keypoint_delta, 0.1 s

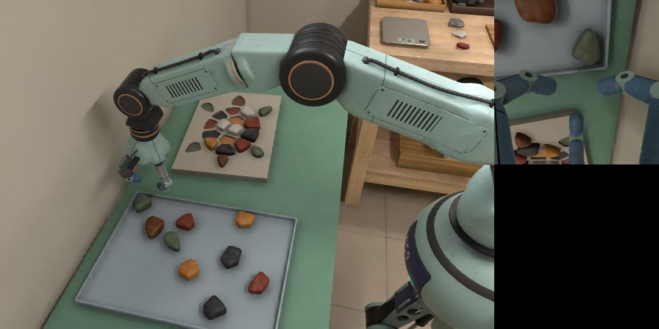R -232 697 684, -7 100 6, -66 -9 74, 48, tips 0 -32 132, 28 16 132, -28 16 132. Base. Camera 765, -1 69 72, 100 1 0

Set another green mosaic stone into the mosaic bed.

R479514477512502516479498489t500499500i500500500m500500500 B500500500
